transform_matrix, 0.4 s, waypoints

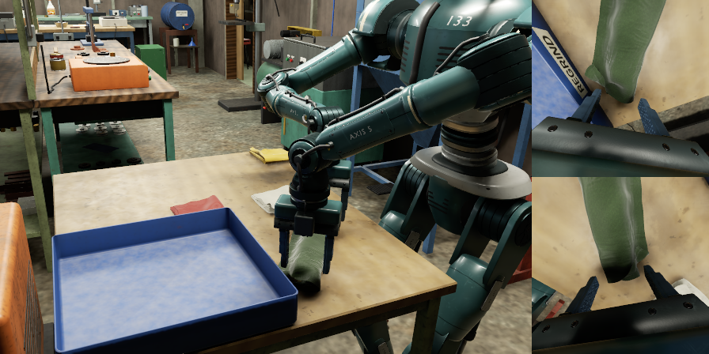R 338 -44 51, -1 0 -100, 76 -65 0, 80. L 480 121 52, 1 1 -100, -75 66 0, 66. Base. Camera 891 757 518, -43 -83 -37, -89 45 2
right matrix: 0.647 0.762 -0.005 0.338 0.762 -0.647 -0.005 -0.044 -0.007 -0.001 -1.000 0.051; gripper: 0.080
left matrix: -0.664 -0.748 0.006 0.480 -0.748 0.664 0.005 0.121 -0.008 -0.001 -1.000 0.052; gripper: 0.066
base: 0.000 0.000 0.000

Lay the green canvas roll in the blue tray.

right matrix: 0.647 0.762 -0.005 0.338 0.762 -0.648 -0.004 -0.043 -0.006 -0.001 -1.000 0.016
left matrix: -0.664 -0.748 0.007 0.480 -0.748 0.664 0.006 0.121 -0.009 -0.001 -1.000 0.017
